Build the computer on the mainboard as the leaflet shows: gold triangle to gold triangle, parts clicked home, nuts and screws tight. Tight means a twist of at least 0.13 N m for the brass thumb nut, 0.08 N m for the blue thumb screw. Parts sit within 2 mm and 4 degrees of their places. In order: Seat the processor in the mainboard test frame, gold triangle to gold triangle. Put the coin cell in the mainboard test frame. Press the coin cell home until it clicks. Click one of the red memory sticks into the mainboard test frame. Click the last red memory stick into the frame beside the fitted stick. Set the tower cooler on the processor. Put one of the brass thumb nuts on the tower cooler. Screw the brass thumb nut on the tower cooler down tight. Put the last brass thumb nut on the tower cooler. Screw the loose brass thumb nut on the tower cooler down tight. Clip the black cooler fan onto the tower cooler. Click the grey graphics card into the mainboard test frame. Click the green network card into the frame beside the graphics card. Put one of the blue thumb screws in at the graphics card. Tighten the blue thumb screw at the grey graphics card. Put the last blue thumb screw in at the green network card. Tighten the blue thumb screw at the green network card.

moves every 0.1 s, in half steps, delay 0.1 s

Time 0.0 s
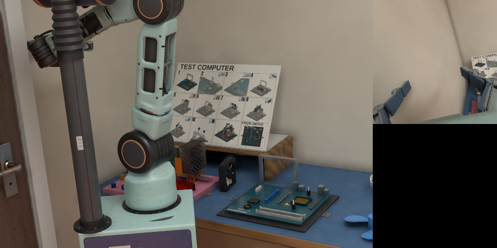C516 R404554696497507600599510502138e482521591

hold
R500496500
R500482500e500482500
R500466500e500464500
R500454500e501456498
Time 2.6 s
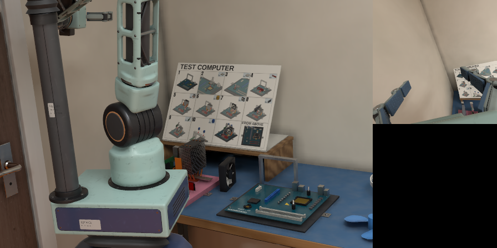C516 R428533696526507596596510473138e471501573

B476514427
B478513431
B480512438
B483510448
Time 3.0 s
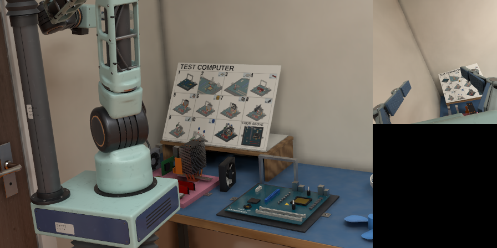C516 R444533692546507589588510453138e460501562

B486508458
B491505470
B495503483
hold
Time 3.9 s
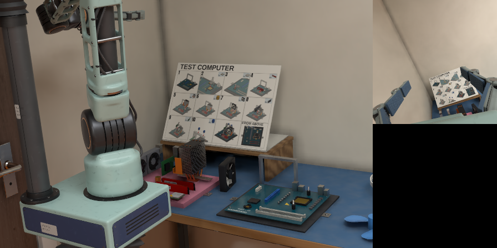C516 R451533690555507584583510445138e455501559

R507514504493502501500
R515528505487504503500
R522542509480504504500
R529556510474504507500
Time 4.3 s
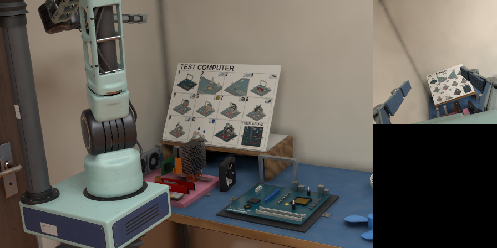C516 R454539691556516581582506442138e454501560

R530568510468504511500e486498511
R529576510464502514500e482496514
R527582509465500516500e487496518
R524584510465498521500e489496523
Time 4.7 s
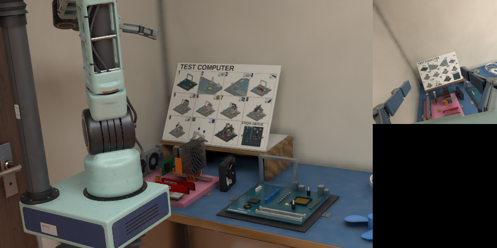C516 R461555693555540573580499440138e451500563

R518582513465496525500e488498525
R501582512469492527500e488498530
R472594502469488527500e488496534
R444604491470488530500e489496537
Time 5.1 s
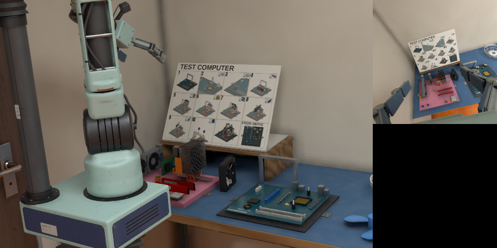C516 R461575695541567562583501445138e448499570

R426608488478494540500e489498537
R427598495492510556500e489500532
R437578507506528570500e493500528
R451558518515542574500e497500525
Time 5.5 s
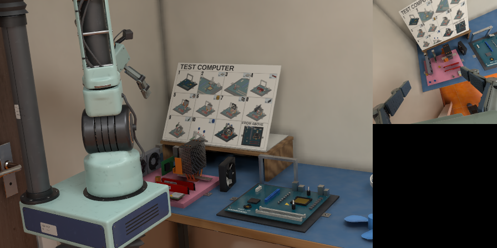C516 R445596694515581556574529439138e446499577

R471538528518548571500e499500524
R491524531520552568500e502500523
R513514533521556562500e505500522
R531506533521556553500
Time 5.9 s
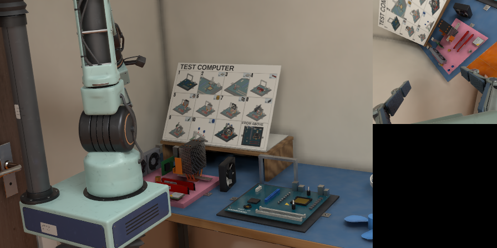C516 R443601701498575566522565427138e446499583

R546504529520556545500
R557502521519554538500
R565500514518550531500
R566502506516544526500
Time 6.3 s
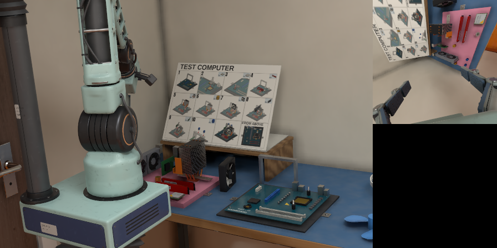C516 R455602706506565576472574439138e448499587

R560502500513538520500
R553504497511532514500
R540504495506524510500
R525502494504514506500
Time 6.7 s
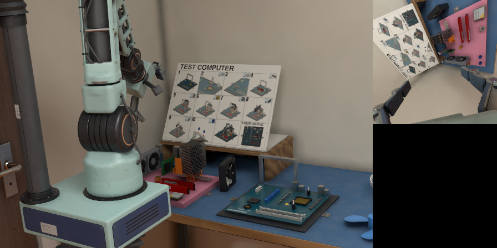C516 R466603706518560578450574455138e449499588

R511500496501506503500
R503500499500502500500
hold
hold
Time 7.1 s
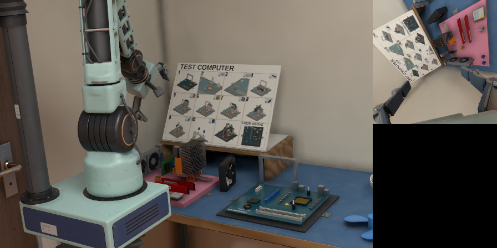C516 R468603706519559578448573457138e449499588

hold
R497500501
R489506504501500503500
R477514506499502506500
R461524512499502511500
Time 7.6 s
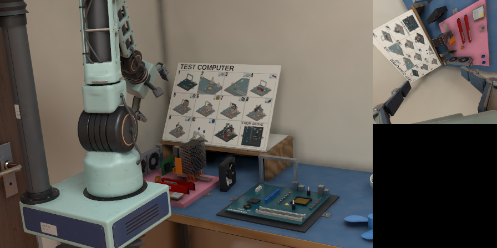C516 R466604706518560578447573457138e450499590

R447530517499504515500
R439536519497506519500e516508544
R438538523497510523500e525512553
R449536526499518524500e532518558
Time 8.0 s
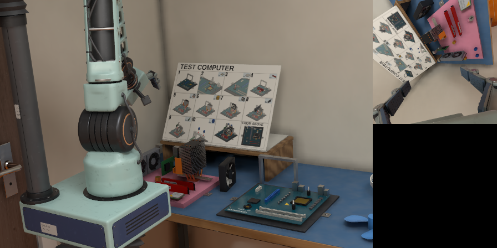C516 R454611710514563577436565459138e453501600

R466530532501528525500e540524564
R498524537501538525500e554530567
R533520536501548525500e571538564
R564518525499558524500e585544555
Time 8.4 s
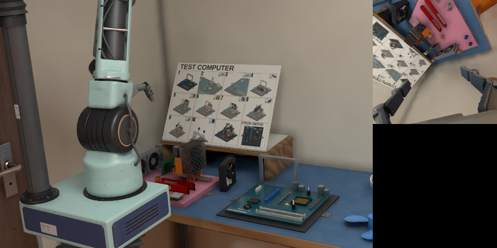C516 R450617717521565573417551478138e465508614

R580516506492564525500e595550542
R582518482484564528500e601554530
R574520463477560529500e601556516
R560516447473556533500e598558504
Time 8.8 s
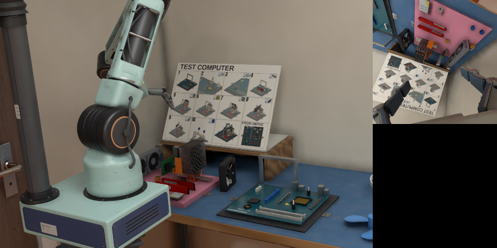C516 R467621716537577552407533517138e486520621

R542508438469550536500e593558492
R526496433468542538500e587558487
R515488434470534539500e577556480
R508480439473528538500e565550476
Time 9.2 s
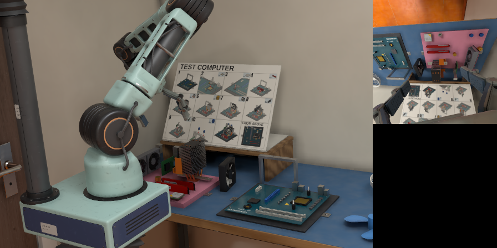C516 R475621703526595520412514545138e506532617

R503476448477520533500e551542478
R501476458482512527500e538534481
R502480470486508520500e527526486
R499488484492504512500e514514494
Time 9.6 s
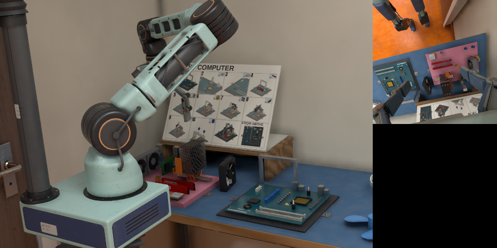C516 R476616692503600503417501555138e515540612

R498496495e504506500
hold
R500500500
hold
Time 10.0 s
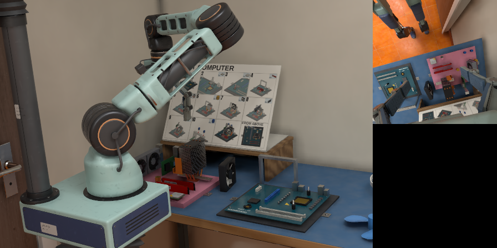C516 R476615690500600500417500556138e516541612

R500502500500500500460
R500516500500500500460
R501536498500500500460
R504564497500500500460
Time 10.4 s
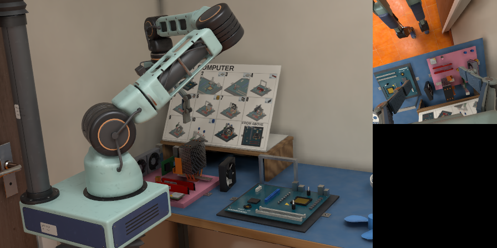C516 R476619690500600500417500556120e517542612

R506586496500500500460
R507598495500500500460
R505598494500500500462
R505598494
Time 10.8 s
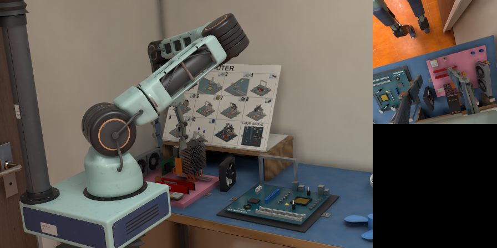C516 R477639689500600500417500556062e520549615

R504600495e516550517
R502592496
R501580498
R503558499
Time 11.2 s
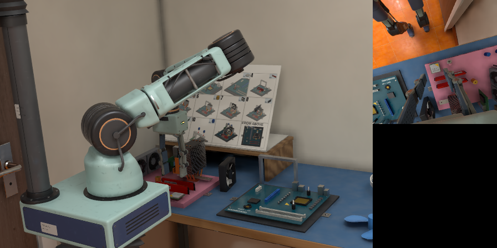C516 R478660688500600499417501556054e523559619

R503540499
R501520498
hold
R500500500
